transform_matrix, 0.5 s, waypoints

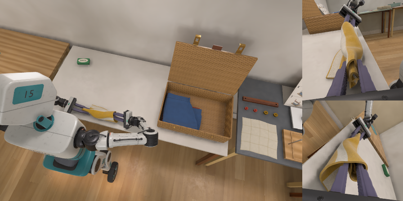R 336 -204 69, 18 93 -33, 70 11 71, 21. L 337 11 28, -3 -96 -28, -100 3 0, 23. Base. Camera -125 -568 1412, 43 7 -90, 21 -98 3
right matrix: -0.692 0.699 0.182 0.336 0.359 0.114 0.926 -0.204 0.627 0.706 -0.330 0.069; gripper: 0.021
left matrix: -0.012 -1.000 -0.028 0.337 -0.278 0.030 -0.960 0.011 0.961 -0.003 -0.278 0.028; gripper: 0.023
base: 0.000 0.000 0.000

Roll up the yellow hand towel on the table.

right matrix: -0.685 0.707 0.179 0.336 0.354 0.108 0.929 -0.204 0.637 0.699 -0.324 0.069
left matrix: -0.012 -0.999 -0.030 0.348 -0.276 0.032 -0.961 0.052 0.961 -0.004 -0.277 0.026; gripper: 0.022
